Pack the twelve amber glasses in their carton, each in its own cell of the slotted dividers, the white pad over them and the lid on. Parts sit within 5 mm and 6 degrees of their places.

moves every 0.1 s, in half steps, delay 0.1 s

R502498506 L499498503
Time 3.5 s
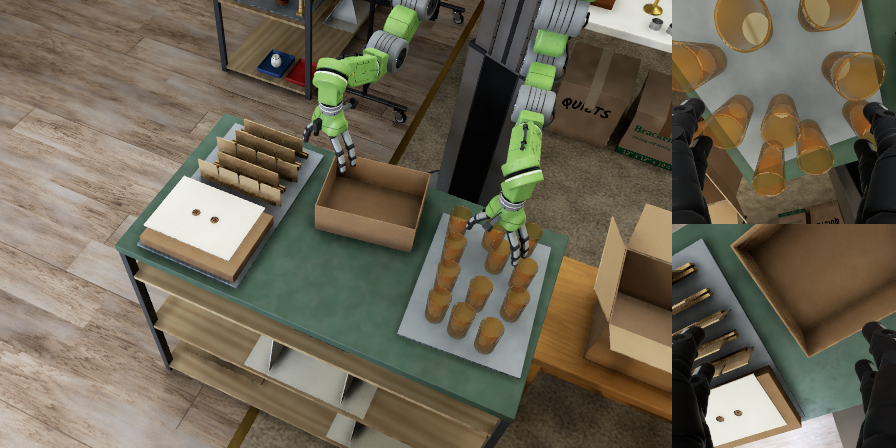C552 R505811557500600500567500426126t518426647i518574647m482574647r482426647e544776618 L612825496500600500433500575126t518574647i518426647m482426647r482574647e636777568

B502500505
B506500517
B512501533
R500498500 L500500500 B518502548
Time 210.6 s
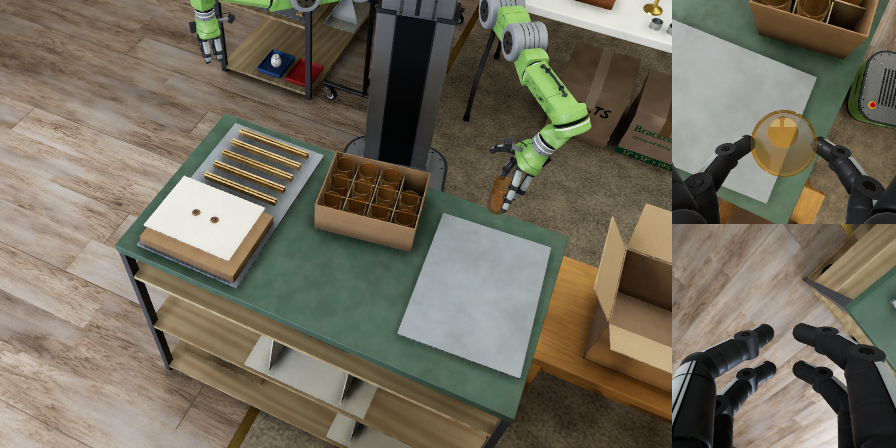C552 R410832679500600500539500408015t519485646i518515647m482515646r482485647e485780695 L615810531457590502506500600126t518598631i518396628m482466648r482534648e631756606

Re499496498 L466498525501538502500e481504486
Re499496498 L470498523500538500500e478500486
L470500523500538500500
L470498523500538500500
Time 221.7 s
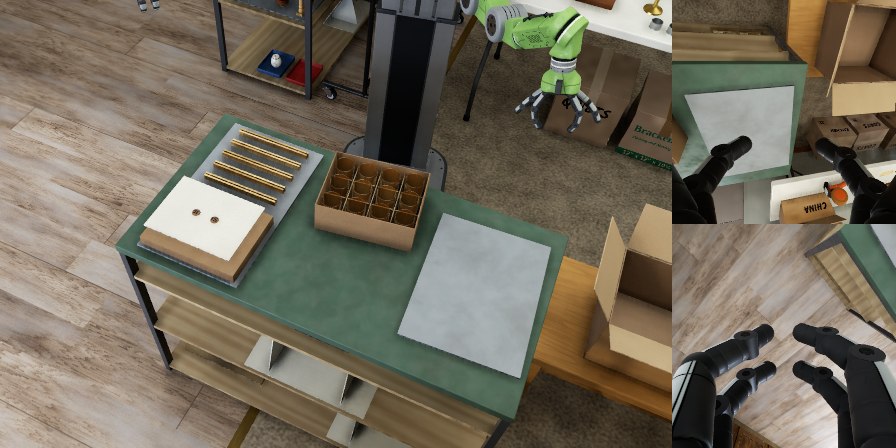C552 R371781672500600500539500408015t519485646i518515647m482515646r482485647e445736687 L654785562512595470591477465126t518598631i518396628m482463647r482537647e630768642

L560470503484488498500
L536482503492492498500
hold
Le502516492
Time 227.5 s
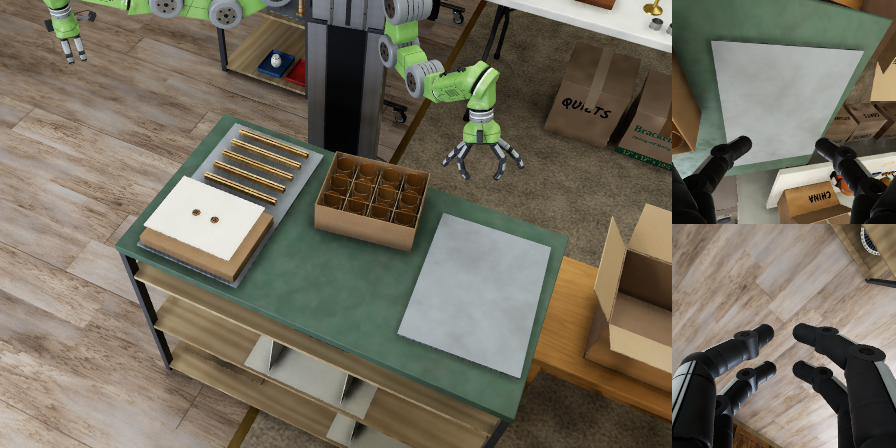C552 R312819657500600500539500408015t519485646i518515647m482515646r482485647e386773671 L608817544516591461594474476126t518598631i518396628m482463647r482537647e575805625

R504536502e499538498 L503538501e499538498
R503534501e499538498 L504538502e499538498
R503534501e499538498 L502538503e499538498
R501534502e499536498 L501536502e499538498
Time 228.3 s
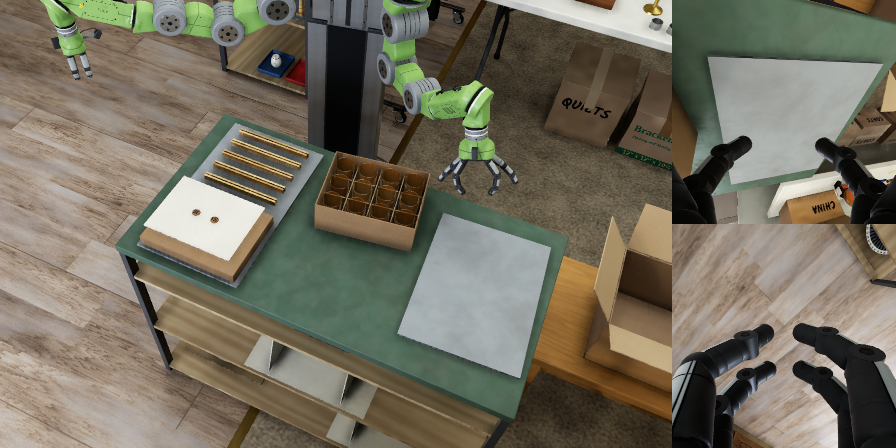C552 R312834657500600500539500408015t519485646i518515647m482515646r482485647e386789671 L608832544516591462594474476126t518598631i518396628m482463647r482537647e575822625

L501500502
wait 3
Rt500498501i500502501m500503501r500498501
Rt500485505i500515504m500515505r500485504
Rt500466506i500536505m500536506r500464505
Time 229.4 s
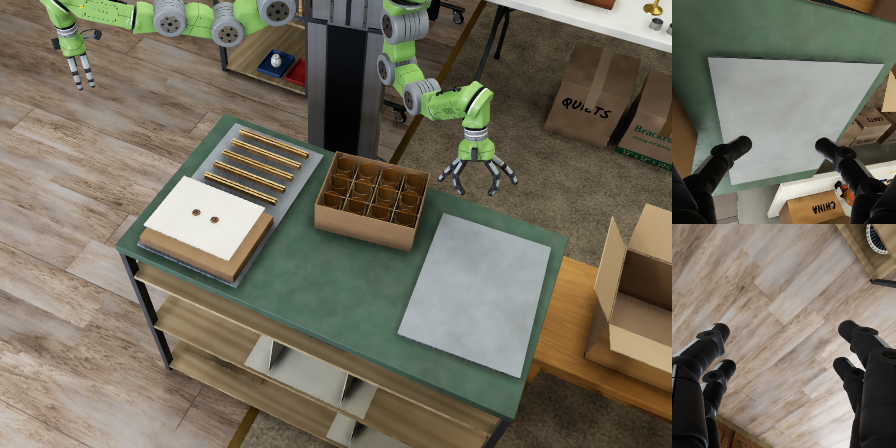C552 R312834657500600500539500408107t519439650i518562650m482561650r482438650e386789671 L607832544516591461594474476126t518598631i518396628m482463647r482537647e575822625

hold
Rr500499499
Rt500501500
R510498493500492500500t500507500i500495500m500495500r500505500 Lt500474515i500535519m500505500r500495500
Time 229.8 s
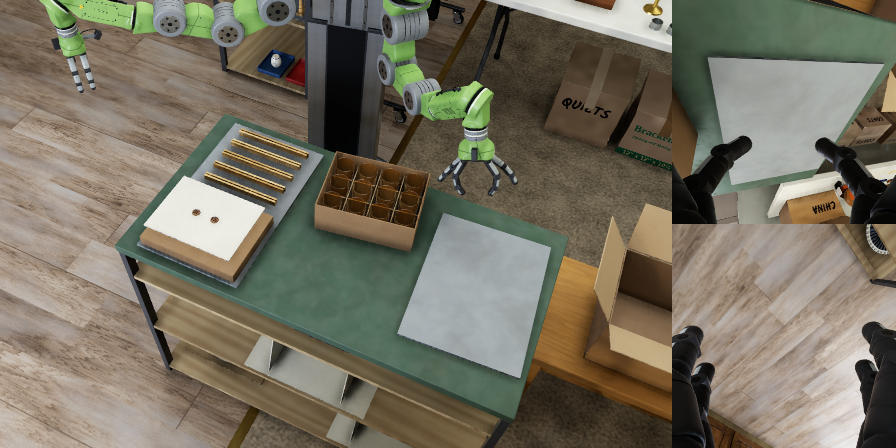C552 R312834657500600500539500408126t519424646i518573647m482574647r482426647e386789671 L607832544516591461594474476126t518598631i518396628m482463647r482537647e575822625

R525498476500478500500t500513500i500489500m500489500r500510500 Lt500464516i500540519m500511500r500489500
R541498458502462499500t500512500i500488500m500488500r500511500 Lt500467512i500536514m500512500r500488500
R552498441502448499500t500510500i500489500m500489500r500510500e532516469 Lt500481504i500520504m500513500r500488500
R561498433502440496500t500506500i500489500m500489500r500510500e534518465 Lt500489501i500513501m500513500r500487500
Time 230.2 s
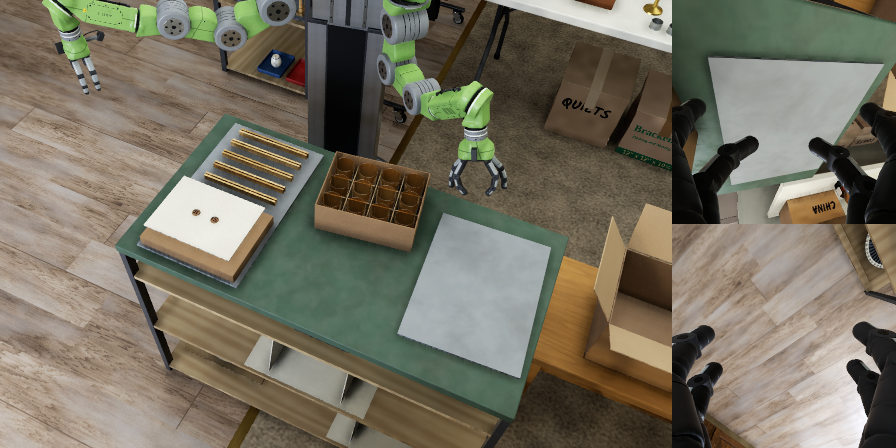C552 R318834650500600501557500418108t519438647i518562647m482562647r482437647e392792667 L607832544516591461594474476112t518563646i518435646m482473647r482528647e575822625

R561500430502438496500t500505500i500489500m500489500r500511500e536514464 Lt500491500i500512500m500506500r500494500
R561500430502436496500t500505500i500489500m500489500r500510500e537510465 Lt500489500i500511500m500506500r500494500
R562502432502436496500t500506500i500489498m500489499r500510500 Lt500487500i500511500r500496500
R561500430502438499500t500507499i500488493m500489494r500511496 Lt500485500i500512500
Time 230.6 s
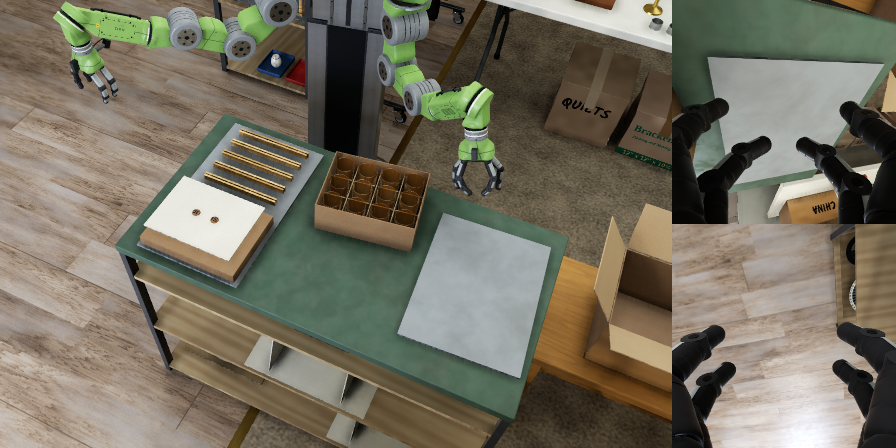C552 R331834635501600503589500454088t519445647i518549647m482550647r482449647e400795659 L607832544516591461594474476085t518550647i518449647m482482647r482519647e575822625

R561502430502438499500t500508500i500488489m500488490r500511493e538504467 Lt500488500i500511500
R561502430503438498500t500509499i500488486m500487485r500512487e535508467 Lt500489500i500512500
R561502430503438498500t500509495i500494492m500490489r500511487e534508468 Lt500488500i500512500
R560502431502438499500t500509491i500497494m500497493r500504493e534510468 Lt500487500i500512500
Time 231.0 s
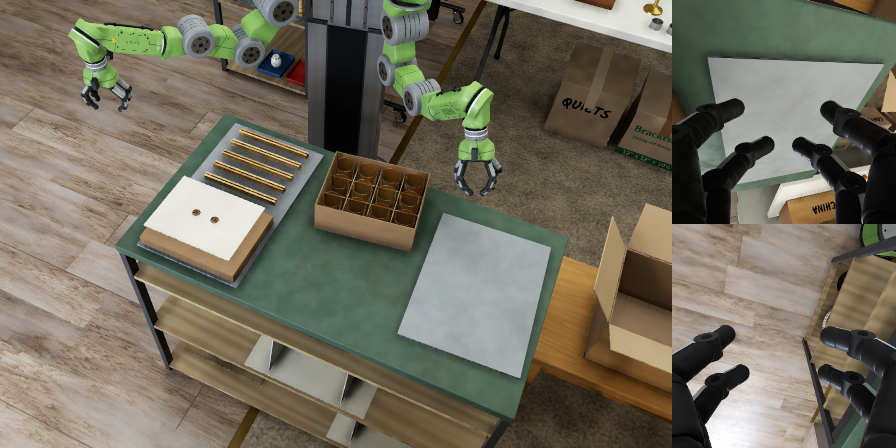C552 R343835621500600505600501494065t519454647i518535636m482535637r482462640e407796654 L608832544516591461594474476060t518536647i518461647m482484647r482516647e575822625

R561504433502438499500t500509489i500498498m500499498r500503496e535508469 Lt500487500i500512500
R561504433503438501500t500511491i500499500m500497499r500501500e535504469 Lt500488500i500513500
R561504433503438501500t500513498i500489496m500487496r500512495e533510466 Lt500494500i500513500e499498498
R561506433502438499500t500498500i500499500m500499500r500502499e531514467 Lt500497499i500504499m500503499r500497499e500498500
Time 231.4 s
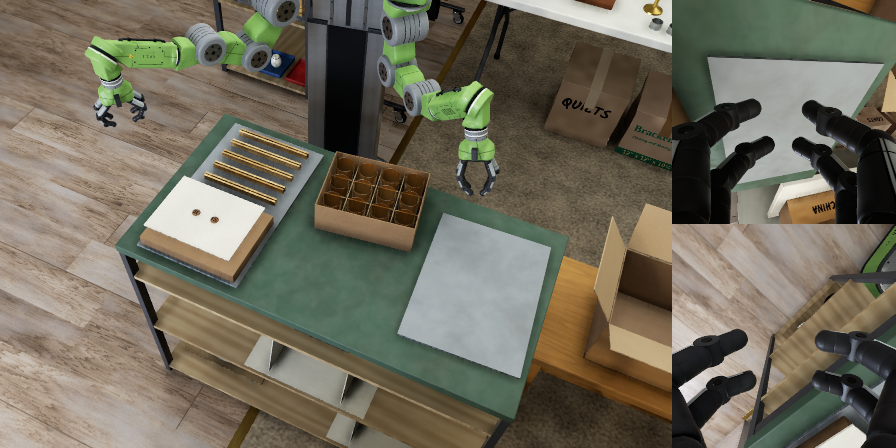C552 R357836603496600506589500546046t519468634i518531631m482529630r482469632e417798646 L608832544516591461594474476026t518519647i518477647m482484647r482516647e575822625

R560506431500440500500t500498496m500503501 Lt500498500i500505500m500500499r500500499
R560506431501438502500t500498495 L501498502t500498500i500503500r500501500
R561506433501438502500t500502497
R561506433501438502500t500502499i500501500
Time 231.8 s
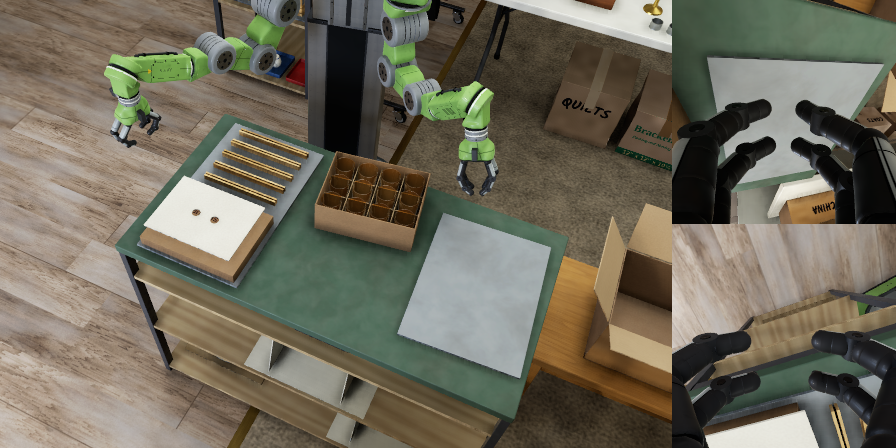C552 R370838588493600506558500582044t519469631i518529631m482529631r482471631e424799639 L608832544516591461594474476017t518516647i518483647m482485646r482515646e575822625

R561508433499440503500r500499500
R561508433498438501500
R559508434498438501500
R559508434499438503500
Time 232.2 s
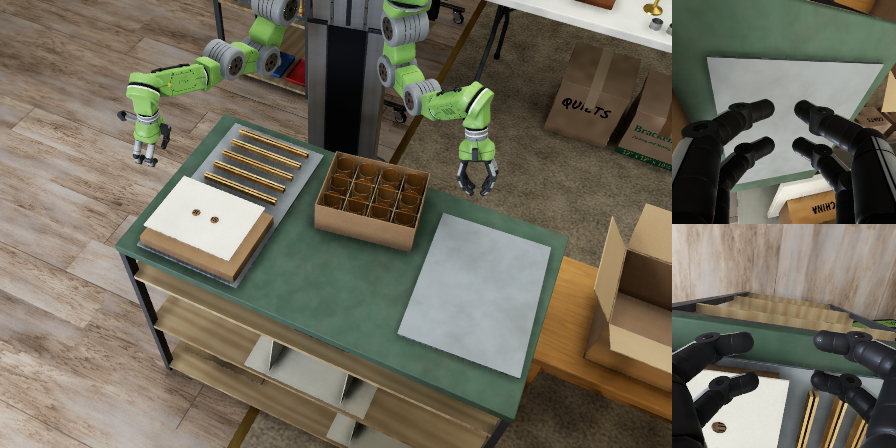C552 R382840574490599503520499598043t519470631i518530631m482530631r482471631e429800634 L608832544516591461594474476016t518516647i518484647m482484646r482516647e575822625

R559510434499438503500
R557510435497438502500
R557510435497440502500
R557510435497440502500
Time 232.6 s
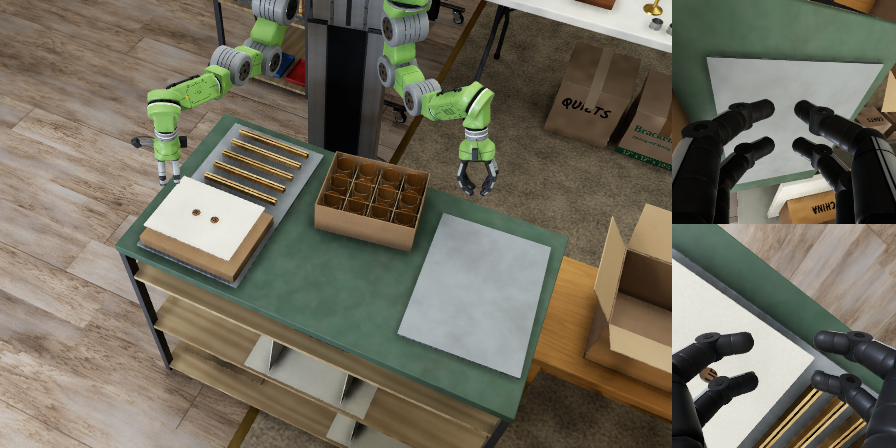C552 R396842557488599497467499594043t519470631i518530631m482530631r482470631e437800626 L608832544515591461594474476016t518516647i518484647m482484646r482516647e575822625

R556510433497438502500
R556510433497438502500
R556512433496438501500
R552512441496444501500
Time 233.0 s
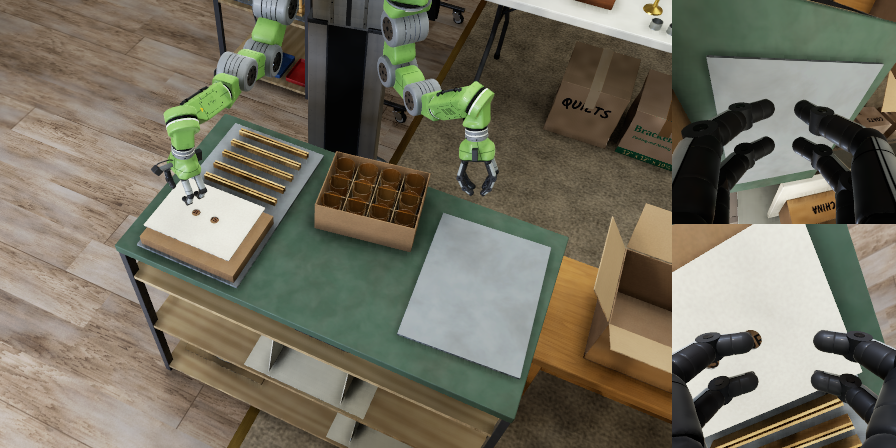C552 R409845542490599491427499569043t519470631i518530631m482530631r482470631e441798618 L608832544516591461594474476016t518516647i518484647m482484646r482516647e575822625

R543508449496452501500
R528504467496466501500
R513502487
hold
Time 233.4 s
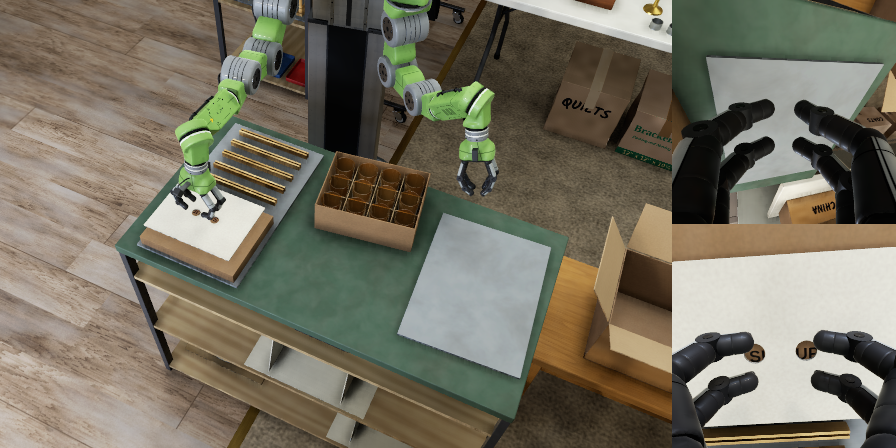C552 R418847532493599487410499543043t519470631i518530631m482530631r482470631e443796614 L608832544515591461594474476016t518516647i518484647m482484646r482516647e575822625

hold
hold
hold
R497498502
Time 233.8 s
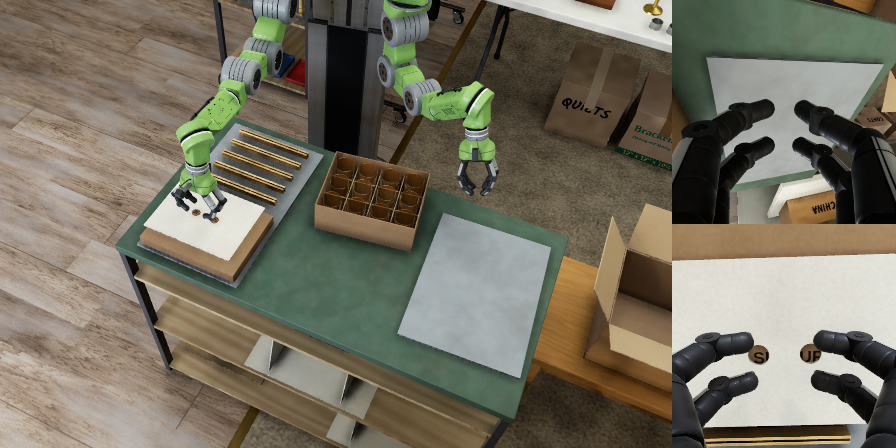C552 R418847532493599486410500543043t519470631i518530631m482530631r482470631e443797614 L608832544515591461594474476016t518516647i518484647m482484646r482516647e575822625

R495500503 L497498502
R495500503
hold
hold
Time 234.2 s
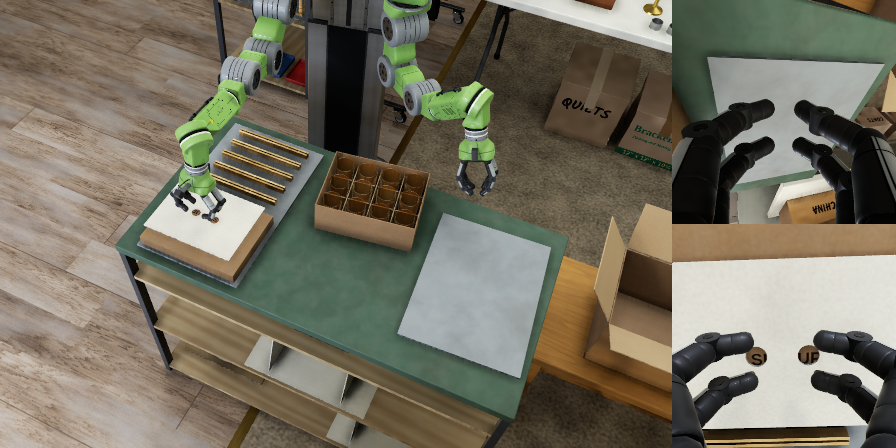C552 R417847531493599486410500543043t519470631i518530631m482530631r482470631e443797614 L608832544515591461594474476016t518516647i518484647m482484646r482516647e575822625

hold
R501520502e498518494 Le501498497
R503540501500498500500
R503544501 L497498502
R500532500499500498500
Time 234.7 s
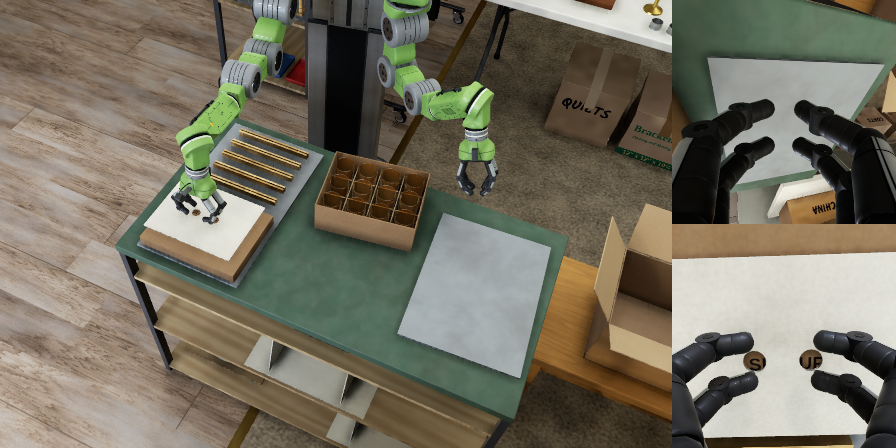C552 R418853531493599486409500542043t519470631i518530631m482530631r482470631e443801614 L608832544515591461594474476016t518516647i518484647m482484646r482516647e575822625

R499526503 L499498503
R501518504
R499508503
hold
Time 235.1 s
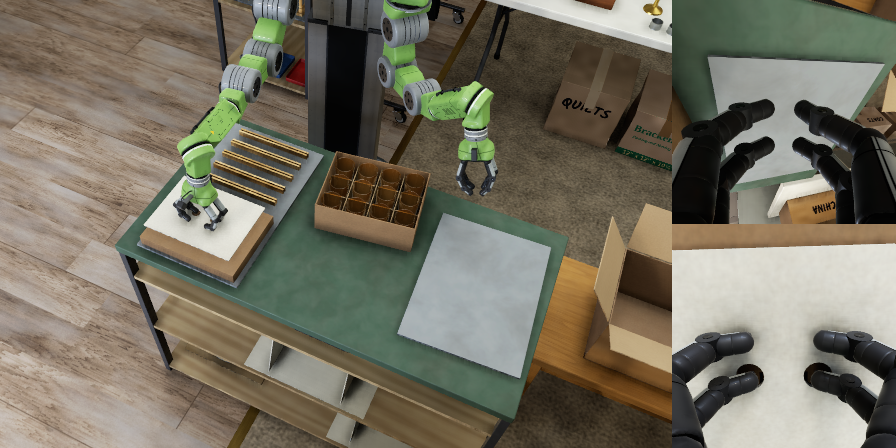C552 R418858531494599486409500542043t519470631i518530631m482530631r482470631e443804614 L607832544515591461594474476016t518516647i518484647m482484646r482516647e575822625

hold
Rt500503500i500497500m500497500r500503500
Rt500505500i500495500m500495500r500505500
Rt500505500i500495500r500505500
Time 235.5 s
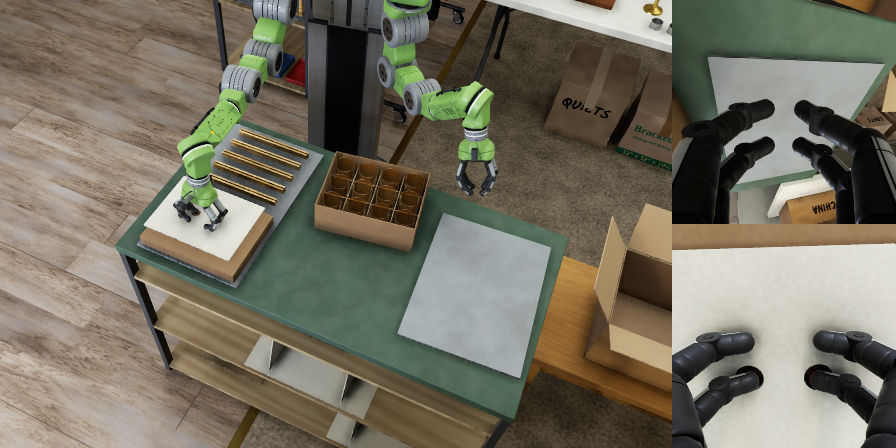C552 R417858531494599486409500542041t519472631i518529631m482529631r482471631e443804614 L607832544515591461594474476016t518516647i518484647m482484646r482516647e575822625

Ri500495500m500495500r500505500
Rt500502500i500495500m500495500r500505500
Rt500502500i500496500r500504500
Rt500502500m500497500r500499500
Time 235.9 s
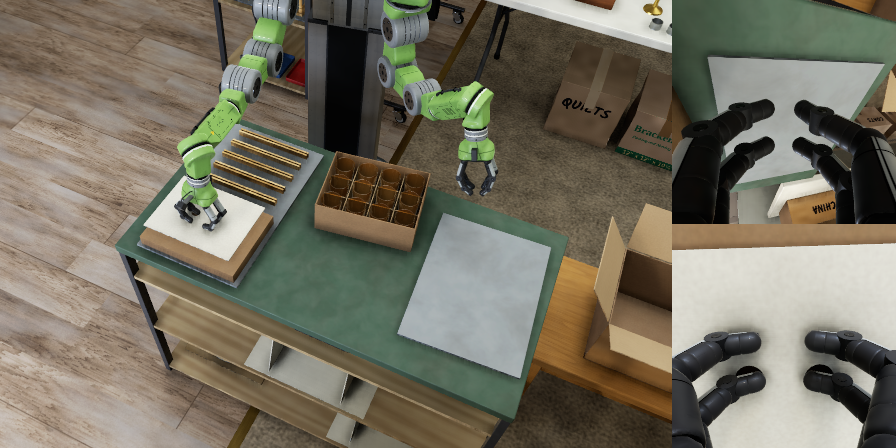C552 R417858531494599486409500542030t519476631i518523631m482523631r482477631e443804614 L607832544515591461594474476016t518516647i518484647m482484646r482516647e575822625

Rt500501500i500499500m500499500r500501500
Rt500501498i500495497m500494497r500507497
hold
Rt500502499i500494498m500493498r500508498
Rr500507498
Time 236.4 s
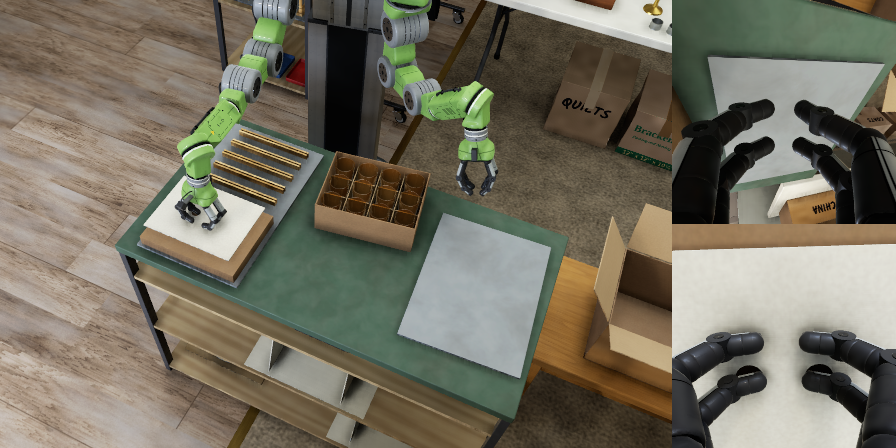C552 R417858531494599486409500542023t519478629i518517628m482522630r482478630e443804614 L607832544515591461594474476016t518516647i518484647m482484646r482516647e575822625

Ri500498500
hold
Rt500500502i500506503m500498500r500502500
hold
Rt500500501i500505502r500503500
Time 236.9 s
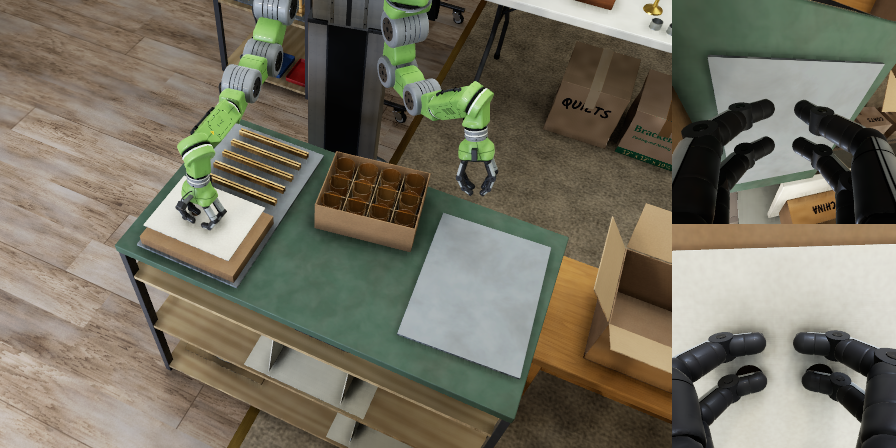C552 R417858531494599486409500542022t519480630i518517630m482522631r482478631e443804614 L607832544515591461594474476016t518516647i518484647m482484646r482516647e575822625

R499498503m500497499r500503499
R499484503r500504499e501496497
R499466503e498496494 Le501498497
R499440503500498500500m500496499e498488489 Le499496498
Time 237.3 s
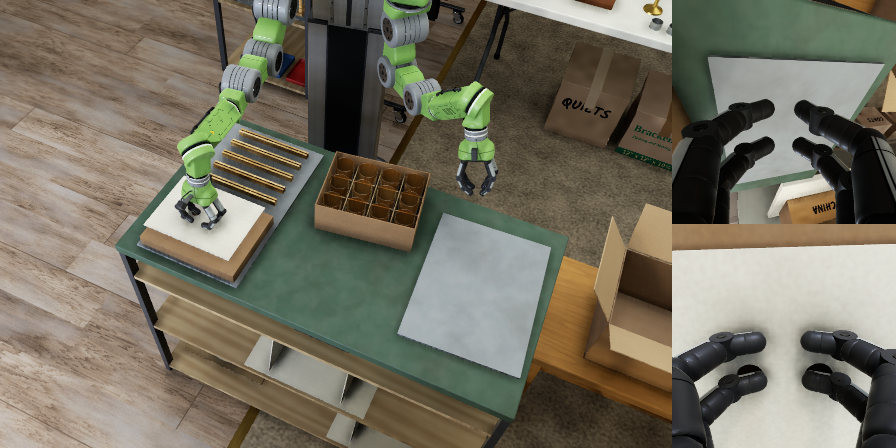C552 R417856531494599486409500542025t519480631i518520631m482522631r482478631e443804614 L607832544515591461594474476016t518516647i518484647m482484646r482516647e575822625

R505424504e502470492
R529418504500498500500r500505498e513462494
R557426505500496500500m500495499e525464495
R582452507500496500500m500495498e542480501 Le501506494
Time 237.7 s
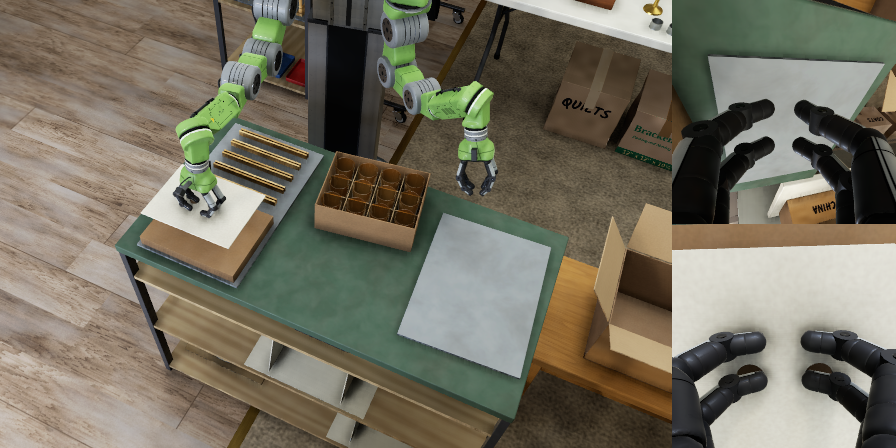C552 R420842531494599486409501541025t519480631i518520631m482522631r482478631e444799613 L607831544515591461594474476016t518516647i518484647m482484646r482516647e575821626

R599480508501496502500r500505498e551498504
R609496509503496501500
R608496507502496499500m500494497r500506497
R607498508502496499500
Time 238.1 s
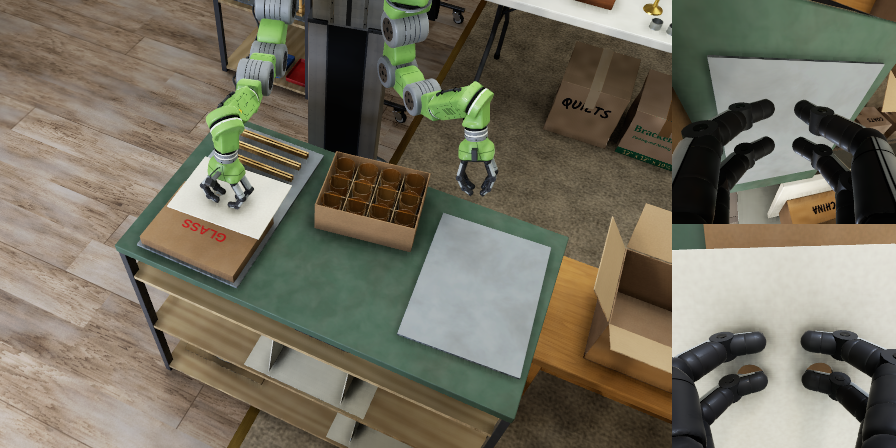C552 R444836532494599486407500538025t519480631i518521631m482522632r482478631e457798615 L608832544515591461594474476016t518516647i518484647m482484646r482516647e575822625

R607498508500494500500
R607500508m500493497
R608500510501496497500r500507497
R605500509502496499500m500493496
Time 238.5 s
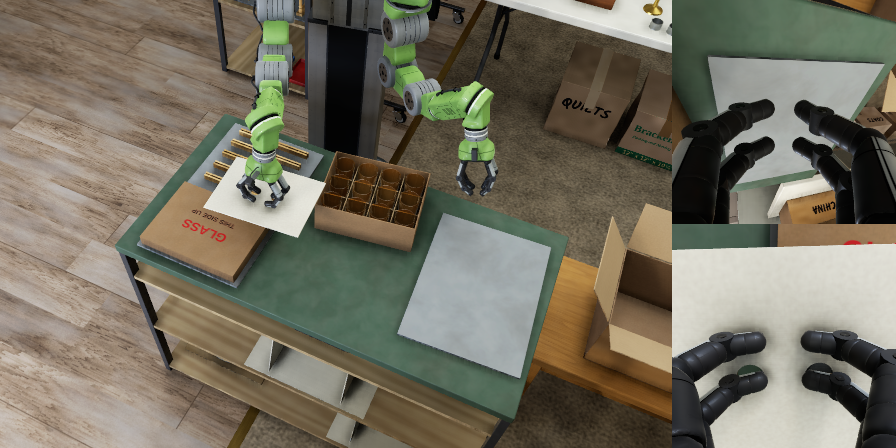C552 R468836533494599485406500535025t519480631i518521631m482522632r482478631e469800616 L608832544515591461594474476016t518516647i518484647m482484646r482516647e575822625

R604502507500496500500m500492496
R605502509499496498500
R605504509499494498500m500492496r500508496
R605502509
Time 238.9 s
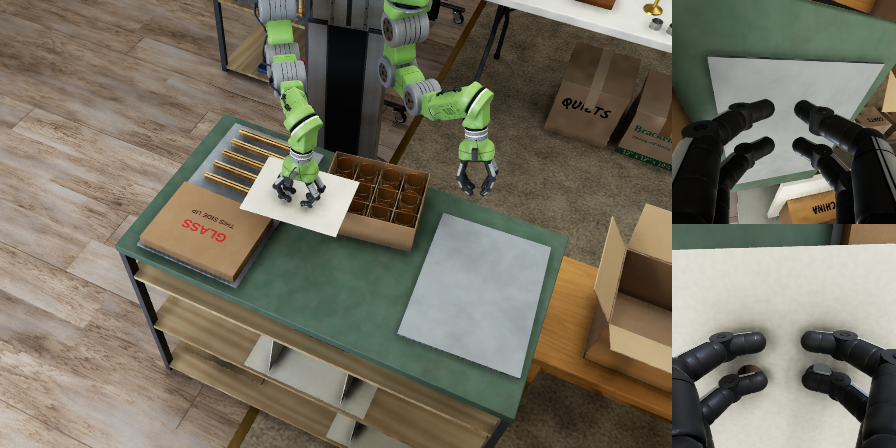C552 R491837535495599485405500532025t519480631i518521631m482522631r482478631e481800616 L608832544515591461594474476016t518516647i518484647m482484646r482516647e575822625

R602504509500496500500m500491496
R594502507500496500500m500491495
R582502507499496498500r500509496
R562502506m500490495
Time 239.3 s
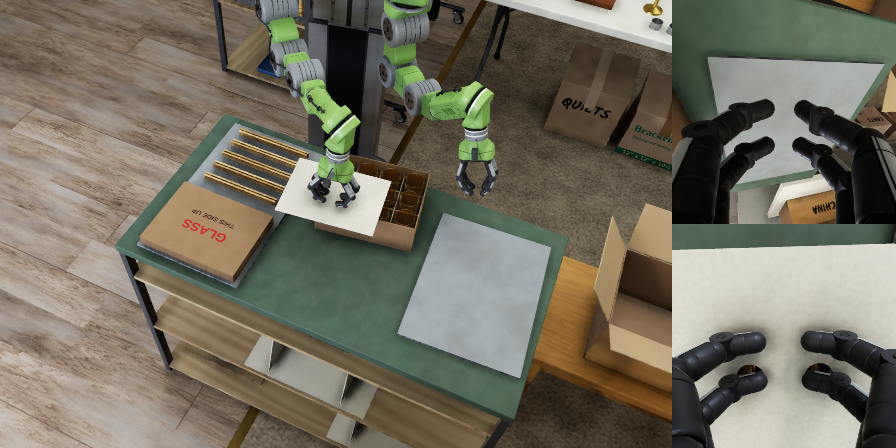C552 R511838536494599486404499529025t519480631i518521631m482522631r482478631e489798615 L608832544515591461594474476016t518516647i518484647m482484646r482516647e575822625

R542500505499498498500
R522498504r500510495
R505498504m500490495
hold
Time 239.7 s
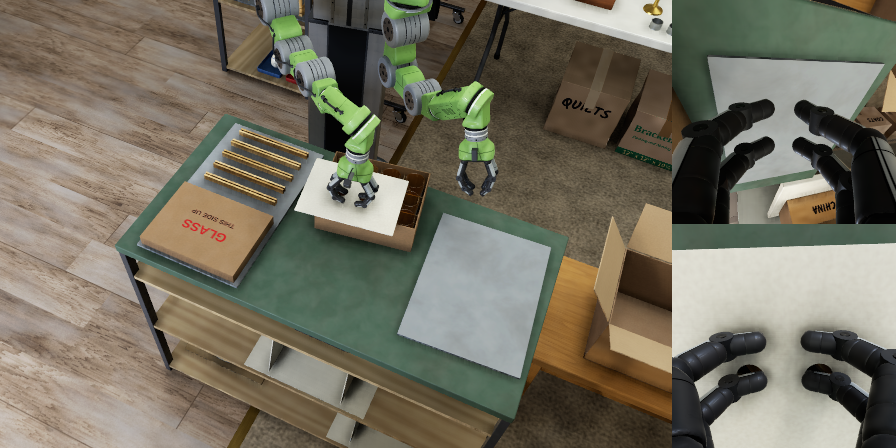C552 R522838536495599485404499528025t519480631i518521631m482522631r482478631e495796614 L608832544515591461594474476016t518516647i518484647m482484646r482516647e575822625

Rm500489495r500511495
hold
Rr500511494
R504500507r500512494
R514500514m500488495
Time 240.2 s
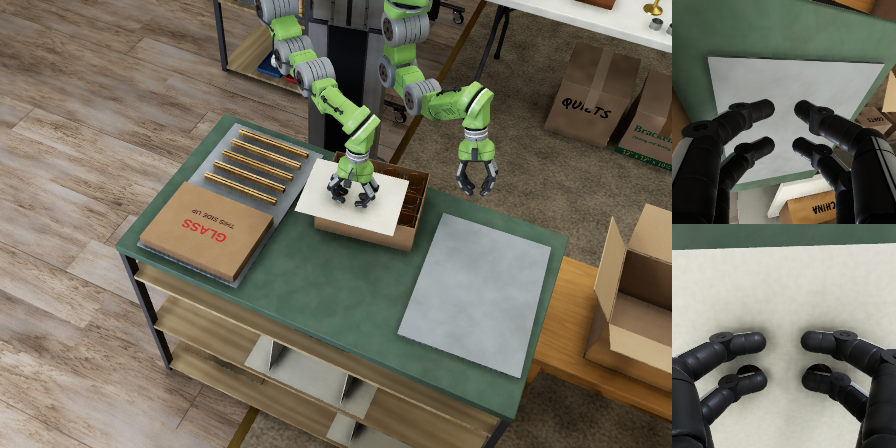C552 R521838536495599485404500528025t519480631i518521631m482522631r482478631e495796614 L608832544515591461594474476016t518516647i518484647m482484646r482516647e575822625

R526500524
R538502532501500497500
R545502535r500513494
R545502535m500487494
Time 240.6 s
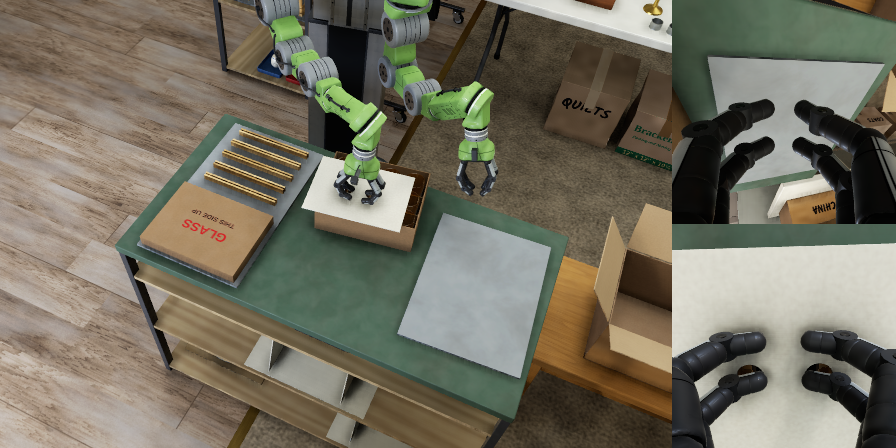C552 R529839541496599485404501528025t519480631i518521631m482522631r482478631e498799618 L608832544515591461594474476016t518516647i518484647m482484646r482516647e575822625

R537504530502500499500r500513493
R526510524
R514508514
R504504507m500486494r500514493
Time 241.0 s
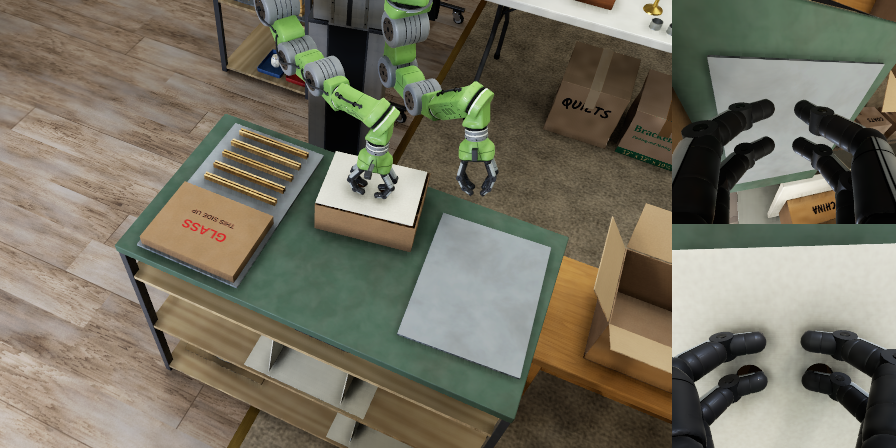C552 R536840546497599486404501528025t519480631i518521631m482522631r482478631e501800620 L608832544515591461594474476016t518516647i518484647m482484646r482516647e575822625

Rm500486493
hold
Rm500485493
Rr500515493
R499498503499498503500r500515492
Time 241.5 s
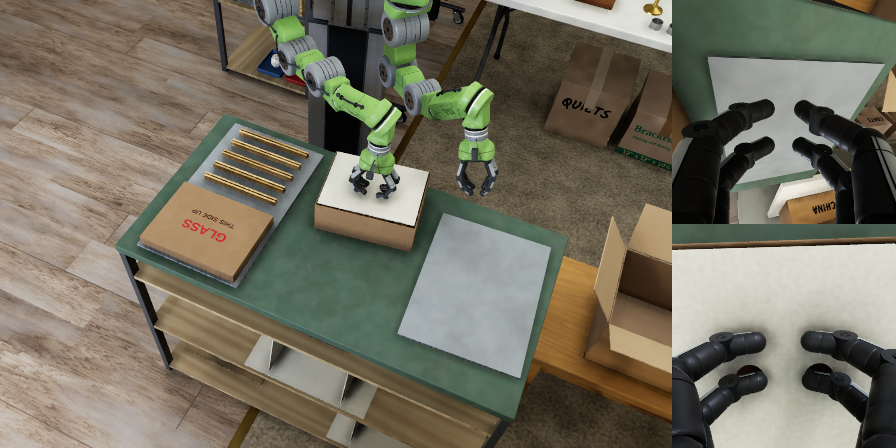C552 R537841547497599486404501528025t519480631i518521631m482522631r482478631e502801620 L608832544515591461594474476016t518516647i518484647m482484646r482516647e575822625

R499502503
R498506504m500484492
R498508504
R497508502r500516492
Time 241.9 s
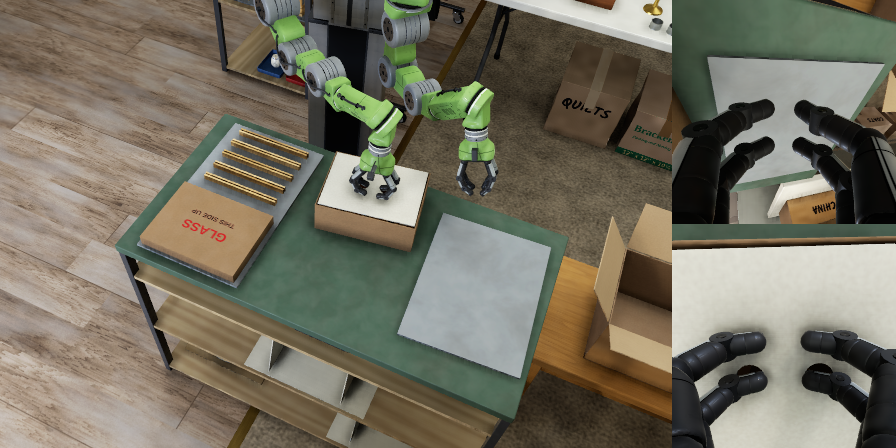C552 R537842547496599486404500527025t519480631i518521631m482522631r482478631e502801620 L608832544515591461594474476016t518516647i518484647m482484646r482516647e575822625

R498506504
R498502504m500483492
hold
Rm500483491r500517491
hold
Rt500494500i500506500m500489492r500511492
Rt500490501i500509500m500493493r500507493
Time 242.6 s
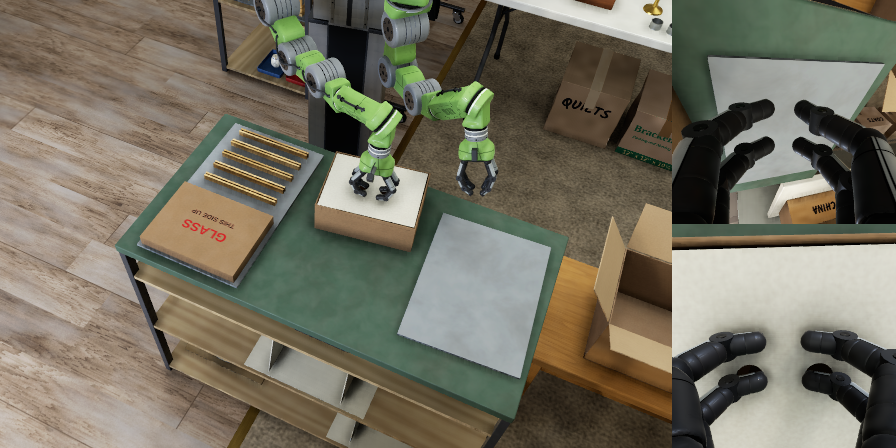C552 R537843547496599486404500527025t519480631i518521631m482522631r482478631e502802620 L608832544515591461594474476016t518516647i518484647m482484646r482516647e575822625

Rm500494494r500505494
Rt500496500m500496495r500504495
Rm500497497r500503497
Rm500498498r500502498
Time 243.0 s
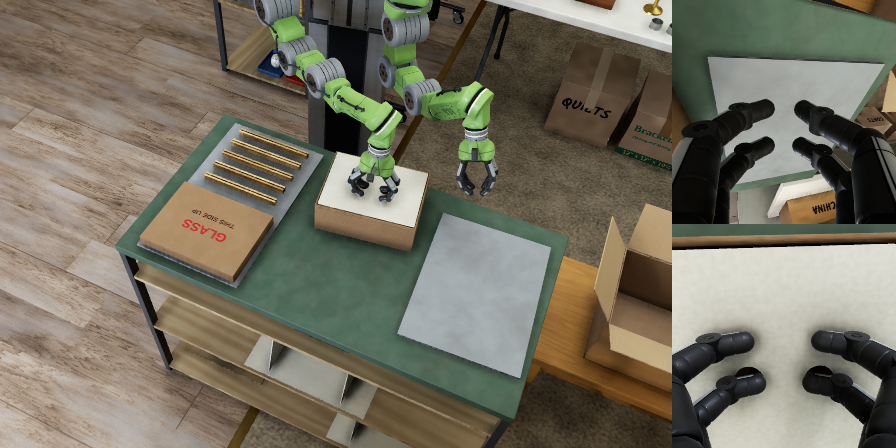C552 R537844547496599486404500527042t519471631i518529631m482523627r482477627e502802620 L608832544515591461594474476016t518516647i518484647m482484646r482516647e575822625

Ri500501500m500499499r500501499
Rm500501500r500499500
Rm500502501r500498501
Rm500504502r500496502
Rm500506503r500495503
